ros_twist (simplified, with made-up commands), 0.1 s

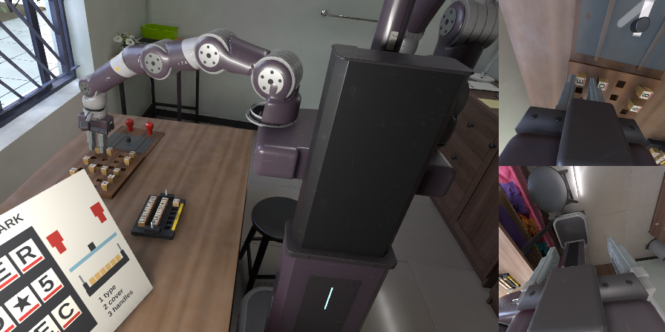R 307 -167 279, 0 0 -100, 0 -100 0, 94. L 222 745 40, 4 10 -99, -8 -99 -10, 26. Base. Camera -739 223 661, 84 1 -54, 8 -99 10

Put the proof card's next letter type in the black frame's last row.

right_twist: {linear: {x: 0.000, y: 0.000, z: 0.000}, angular: {x: 0.00, y: 0.00, z: 0.00}}
right_gripper: {position: 0.094}
left_twist: {linear: {x: 0.000, y: 0.000, z: 0.000}, angular: {x: 0.00, y: 0.00, z: 0.00}}
left_gripper: {position: 0.026}
cmd_vel: {linear: {x: 0.000, y: 0.000}, angular: {z: 0.00}}
